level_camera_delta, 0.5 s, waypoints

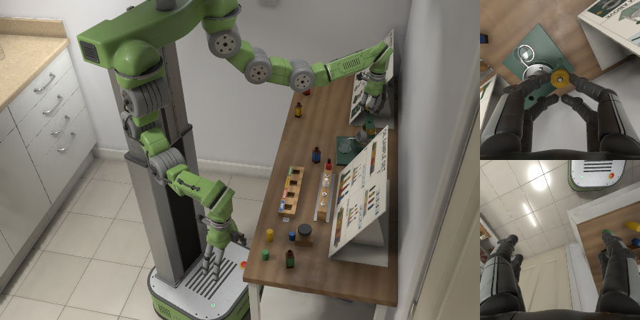R -113 1179 916, 0 100 0, 55 0 83, 126, tips 18 -74 147, 18 74 147, -18 74 147, -18 -74 147. L 463 1176 1616, 0 100 0, 75 0 66, 23, tips 19 19 147, 18 -20 147, -18 -9 143, -18 10 143. Base. Camera 1350, -4 66 75, 100 6 0

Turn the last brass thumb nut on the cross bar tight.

R500500500i500500500m500500500r500500500 L481499497500626500485t500490496i500515495m500502499r500499500 B500500500
